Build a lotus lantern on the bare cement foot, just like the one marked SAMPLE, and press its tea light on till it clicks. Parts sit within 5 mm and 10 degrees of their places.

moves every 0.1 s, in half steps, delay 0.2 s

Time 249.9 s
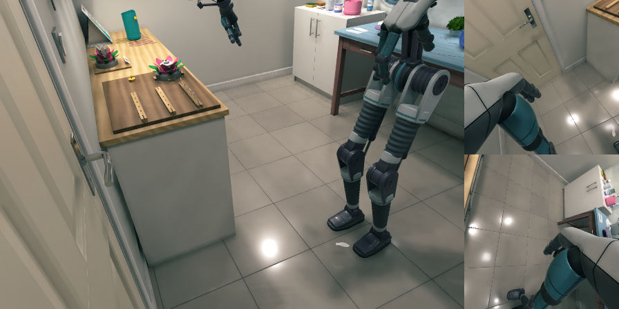C534 R497600640528587459525535591082t522488652i523628653m508552597e563512703 L595564430527596512586471541119t522514652i530370654m506370654e710509391

hold
hold
R510506489504492506500t500507501i500490502
R524516474508482511500t500511501i500487502
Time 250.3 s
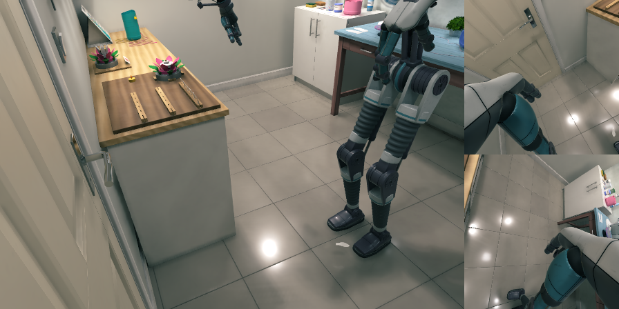C534 R497600640528587459525535591086t522486652i522630652m508554593e563512703 L595564430527596512586471541119t522514652i530370654m506370654e710509391

R545530453514470518500t499512501i499486501
R561542439518458527500t499511500i499489500
R571550428522450533500t500510500i500489500
R575550423524446534500t500511500i500489497
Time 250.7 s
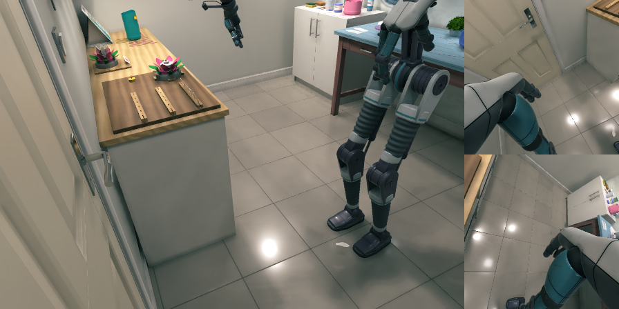C534 R503605634526592470507530595066t521498653i521615654m508554593e563513702 L595564430527596512586471541119t522514652i530370654m506370654e710509391

R578554422522446533500t501509499i501489492
R577556420520448532500t501510493i502490487
R574560418515450525500t502511485i503492485e433546445
R571564414509452518500t502510482i502492489e430554434
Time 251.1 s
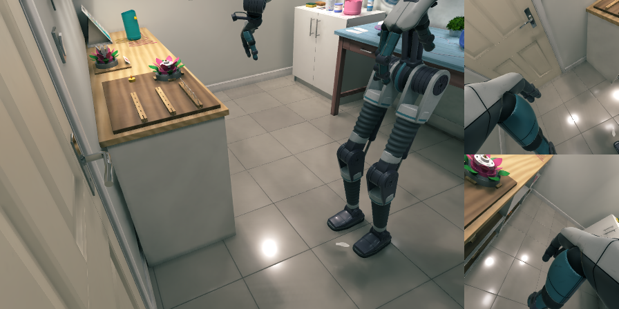C534 R518616619510599493464510593045t522511652i522599648m508554593e555519697 L595564429527596512586471541119t522514652i530370654m506370654e710509391

R566568412505456509500t501507487i501497494e431560428
R565574409501458503500t500506494i500497499e437568424
R563576408498458499500i500497500e442572418
R562574410498458499500e450574415
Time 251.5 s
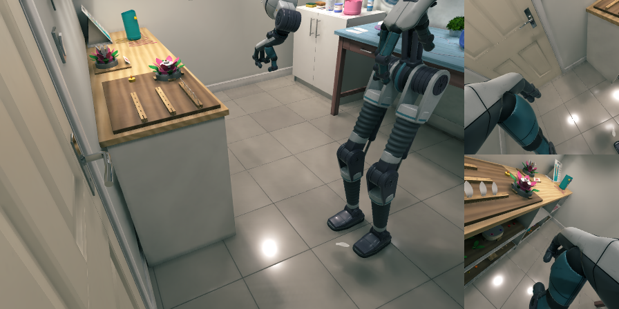C534 R532629602500600501435499576028t524524634i525590635m508554593e541532682 L595564430527596512586471541119t522514652i530370654m506370654e710509391

R560570414498458499500e457572414
R558564419498462499500e467566417
R543550439498472499500t500502499i500498499m500500499e476552435
R528532460498480499500t500501500i500499500m501500500e487532458
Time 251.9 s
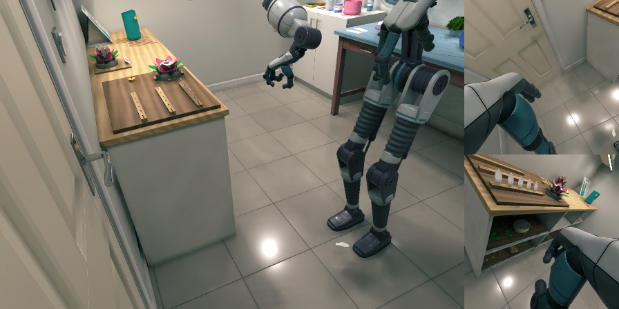C534 R545644583500600500415500553024t524527633i525587635m508554593e531547663 L595564430527596512586471541119t522514652i530370654m506370654e710509391

R513518482e495516482
R503504495t501501501i500501501e501502494
R500500500500500500500t500501500i500501500e502498501
Rt500501500
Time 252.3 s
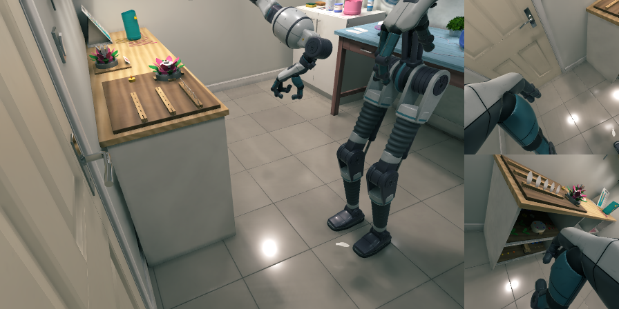C534 R550650575500600500409500542022t524528633i525586635m509554593e529552657 L595564429527596512586471541119t522514652i530370654m506370654e710509391

hold
hold
hold
hold
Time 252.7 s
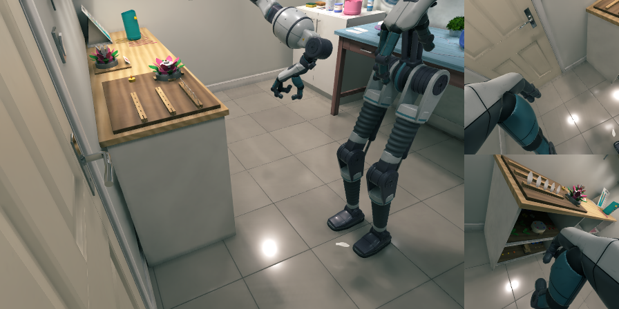C534 R551650576500600500409500542021t524529633i525587635m509554593e529552657 L595564430527596513586471541119t522514652i530370654m506370654e710509391

hold
hold
R500502496498498499500
R500506487496496500500
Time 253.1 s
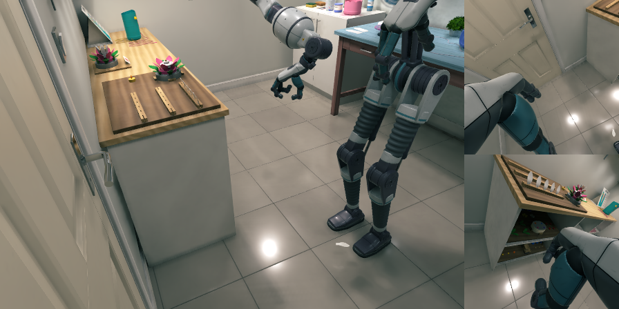C534 R551650576500600500409500542021t524529633i525587635m509554593e529552657 L595564430527596512586471541119t522514652i530370654m506370654e710509391

R500508478494492499500
R501510467492488498500
R501512458490486497500
R501514447487482498500
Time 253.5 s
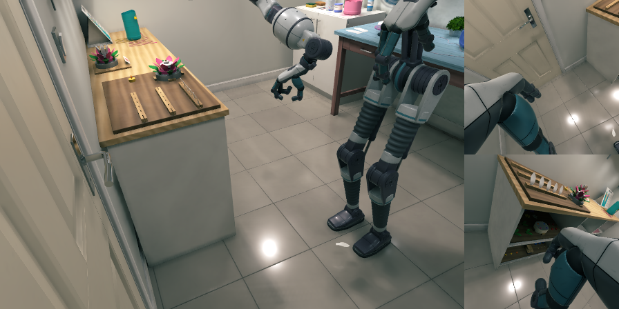C534 R551652572501600497408502538021t524529633i525587635m509554593e529552656 L595564430527596512586471541119t522514652i530370654m506370654e710509391

R503514439486478497500
R507514432483474498500
R510514425481470497500
R515514416481466497500
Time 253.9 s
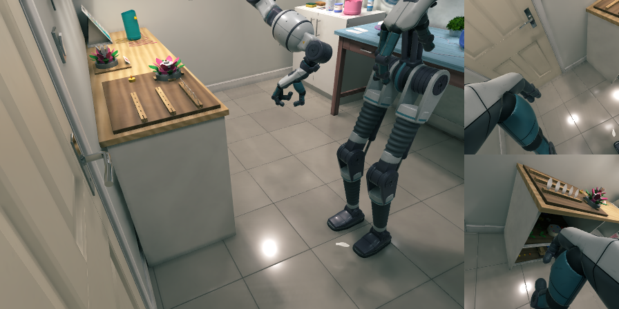C534 R551654560504599489403506525021t524529633i525587635m509554593e528555652 L595564430527596512586471541119t522514652i530370654m506370654e710509391

R518512409479462498500
R523508402478458500500
R530504399475456501500
R538502396475452501500e491514464
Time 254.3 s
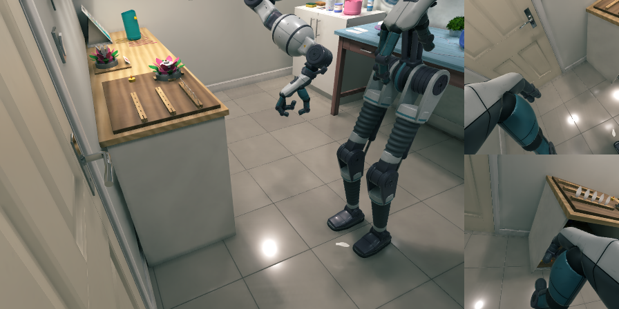C534 R554657542509597478400509499021t524529633i525587635m509554593e526558646 L595564430527596512586471541119t522514652i530370654m506370654e710509391

R547500396474446503500
R554496395475442506500
R565492400474440507500
R574490405473436509500
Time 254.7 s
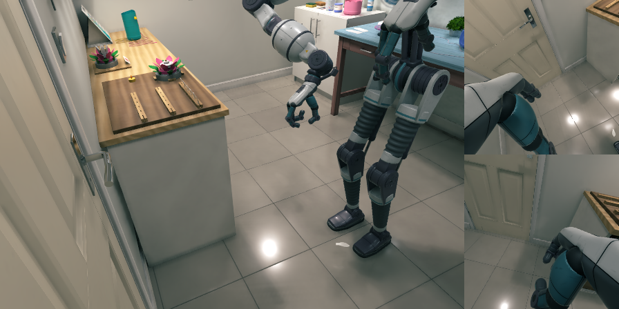C534 R563657520517593467407504462021t524529633i525587635m509554593e524561637 L595564430527596512586471541119t522514652i530370654m506370654e710509391

R582488411472432511500
R588488421473430514500
R596488431472430515500
R602490443472428517500e506528461
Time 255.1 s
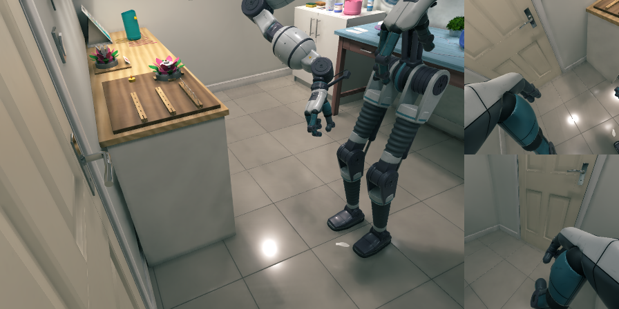C534 R579655500527589462434488426021t524529633i525587635m509554593e523565627 L595564430527596512586471541119t522514652i530370654m506370654e710509391

R604494455472424520500e507528459
R606498470473422523500
R605504482473422523500
R600510496475422523500
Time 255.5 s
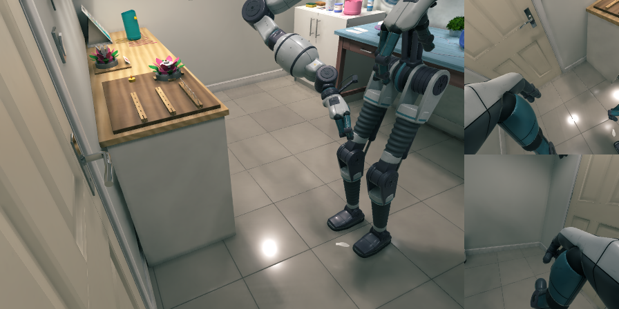C534 R600654489534586462483466408021t524529633i525587635m509554593e523569616 L595564430527596512586471541119t522514652i530370654m506370654e710509391

R596516509474422525500
R587522518474422525500
R577532529476422526500
R565536536478422527500e510516443
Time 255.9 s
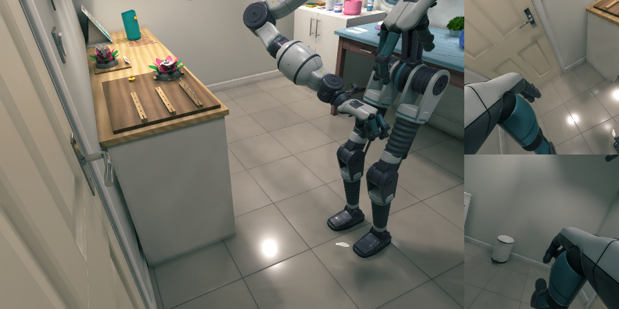C534 R621656489538586466540452422021t524529633i525587635m509554593e525574605 L595564429527596512586471541119t522514652i530370654m506370654e710509391

R553542542480422528500e510516443
R541546544482424527500e513516442
R527550545484424528500e512512439
R512550544485426526500e512508439
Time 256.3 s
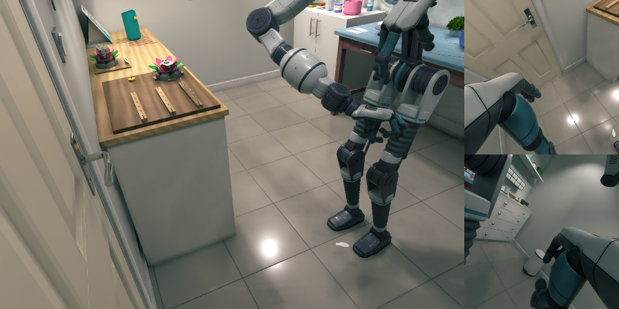C534 R634664497537588472582454465021t524529633i525587635m509554593e527578595 L595564430527596512586471541119t522514652i530370654m506370654e710509391

R499552542488428525500e513510442
R490550539489432526500e514508444
R481546535492434525500e516506445
R472544531495438524500e516506445
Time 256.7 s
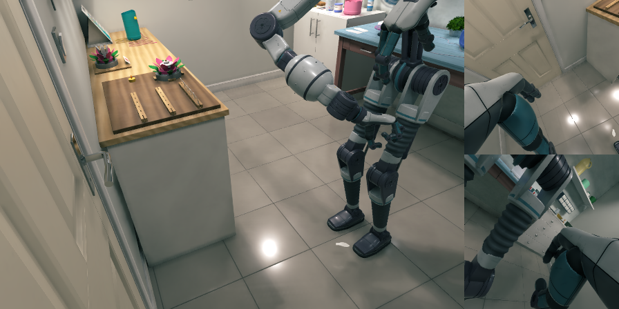C534 R635675506533592479594470516021t524529633i525587635m509554593e530581584 L595564430527596512586471541119t522514652i530370654m506370654e710509391

R465540525497440525500e517506448
R462534519497444523500e518506451
R455530514500448522500e516504454
R457526510501452521500e517506457
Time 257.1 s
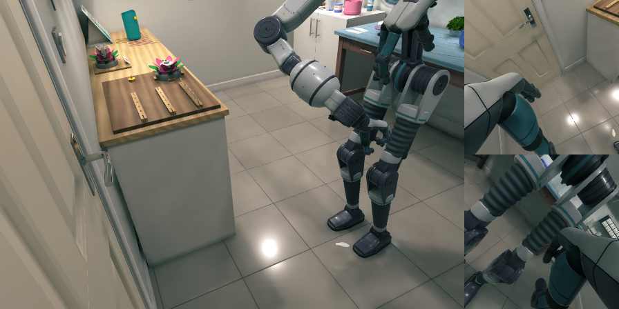C534 R629684512525596487581487556021t524529633i525587635m509554593e533582575 L595564430527596512586471541119t522514652i530370654m506370654e710509391

R457520506501456521500e518506460
R454514502503460521500e516502463
R458512499504464520500e515502465
R462508499505468516500e515504469
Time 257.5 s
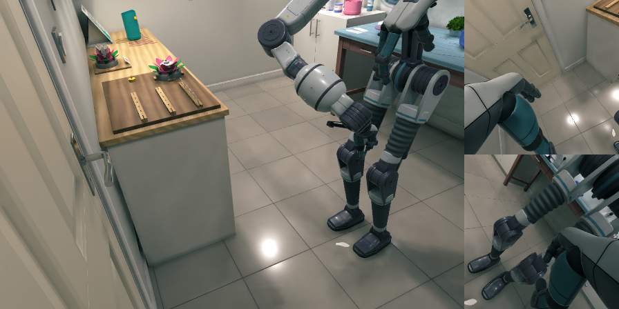C534 R619688514516598493560497580021t524529633i525587635m509554593e537583568 L595564430527596512586471541119t522514652i530370654m506370654e710509391

R464504496504472515500e513502473
R467504495505476513500e511502477
R473502496504480511500e510502480
R479500497502484510500e508502484
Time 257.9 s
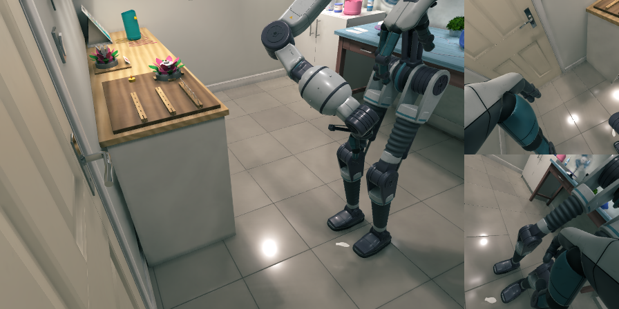C534 R611690514506600497541500591021t524529633i525587635m509554593e539583563 L595564430527596512586471541119t522514652i530370654m506370654e710509391

R484500497503488508500e506500487
R489500499502492505500e507502490
R494500499501494503500e503502495
hold
